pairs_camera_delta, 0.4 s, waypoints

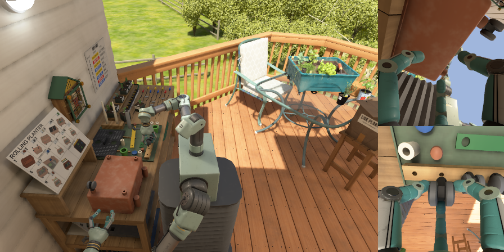R -294 110 1636, 0 79 61, 51 -52 68, 39, tips 0 -29 146, 26 16 146, -21 12 146. L -437 465 1185, 6 -61 79, -86 -43 -27, 62, tips 0 39 147, 34 -19 146, -34 -19 146. Base. Camera 1999, 1 -79 -61

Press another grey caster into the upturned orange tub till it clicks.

R: position x=-4 y=-46 z=-84 rotation rx=+0.0 ry=-12.8 rz=-9.8 grip=-15 thumb thumb_x=+0 thumb_y=+9 thumb_z=-3 index index_x=-10 index_y=-8 index_z=-4 middle middle_x=+11 middle_y=-4 middle_z=-4 | L: position x=+0 y=+0 z=+0 grip=+1 thumb thumb_x=+0 thumb_y=+0 thumb_z=+0 index index_x=+0 index_y=+0 index_z=+0 middle middle_x=+0 middle_y=+0 middle_z=+0 | base forward=+0 left=+0 turn_left=+0.0
